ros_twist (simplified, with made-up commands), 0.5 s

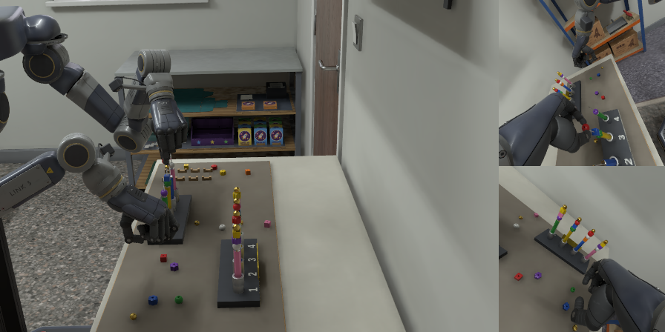R 423 -318 890, 0 0 -100, 100 1 0, 14, tips 17 26 106, 17 68 108, 7 44 74, -10 40 66, -21 39 59. L 417 -29 958, 0 0 -100, -35 94 0, 4, tips 15 -32 124, 16 -58 126, 7 -45 65, -10 -43 57, -22 -41 52. Base. Camera 631 -1271 1462, -1 92 -39, 100 0 -3

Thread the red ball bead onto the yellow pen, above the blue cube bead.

right_twist: {linear: {x: 0.000, y: 0.000, z: 0.000}, angular: {x: 0.00, y: 0.00, z: 0.00}}
right_gripper: {position: 0.014}
right_thumb: {thumb_x: 0.000, thumb_y: 0.000, thumb_z: 0.000}
right_index: {index_x: 0.000, index_y: 0.000, index_z: 0.000}
right_middle: {middle_x: 0.000, middle_y: 0.000, middle_z: 0.000}
right_ring: {ring_x: 0.000, ring_y: 0.000, ring_z: 0.000}
right_little: {little_x: 0.000, little_y: 0.000, little_z: 0.000}
left_twist: {linear: {x: 0.000, y: 0.001, z: -0.015}, angular: {x: 0.00, y: 0.00, z: 0.00}}
left_gripper: {position: 0.000}
left_thumb: {thumb_x: 0.000, thumb_y: 0.000, thumb_z: 0.000}
left_index: {index_x: 0.000, index_y: 0.000, index_z: 0.000}
left_middle: {middle_x: 0.000, middle_y: 0.000, middle_z: 0.000}
left_ring: {ring_x: 0.000, ring_y: 0.000, ring_z: 0.000}
left_little: {little_x: 0.000, little_y: 0.000, little_z: 0.000}
cmd_vel: {linear: {x: 0.000, y: 0.000}, angular: {z: 0.000}}
